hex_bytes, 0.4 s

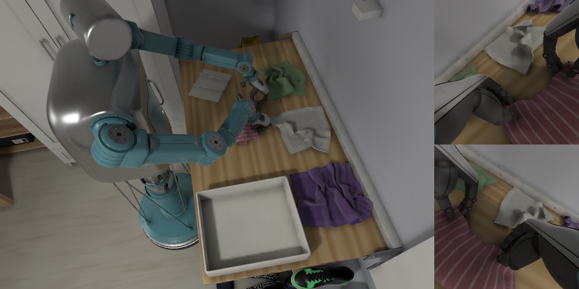R 63 1105 794, -24 95 19, 97 24 6, 13, tips 15 33 124, 21 61 125, 4 61 125. L 71 1106 938, -30 94 -15, -95 -30 3, 12, tips 15 -34 124, 21 -60 125, 4 -61 125. Base. Camera 1915, -9 84 54, 99 11 0

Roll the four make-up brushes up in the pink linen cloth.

7EA81F71E7768247C5B6B7FD7B180180184980080085480282C7DE7488A77D37F4B6A7FF83F8008037B07FE8007BE800800800800
